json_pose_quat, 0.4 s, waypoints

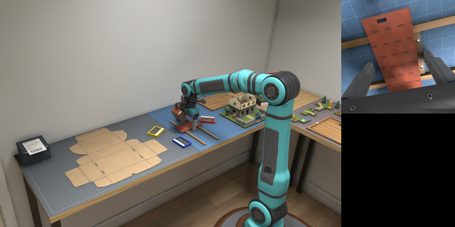R 637 8 20, 0 0 -100, -100 1 0, 84. Base. Camera -553 1078 942, 69 -55 -47, -61 -79 3
{"arm": {"position": [0.637, 0.008, 0.020], "rotation": [0.001, -0.704, 0.710, -0.001], "gripper": 0.084}, "base": [0.000, 0.000, 0.000]}

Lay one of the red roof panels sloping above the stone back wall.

{"arm": {"position": [0.636, 0.008, 0.020], "gripper": 0.055}}
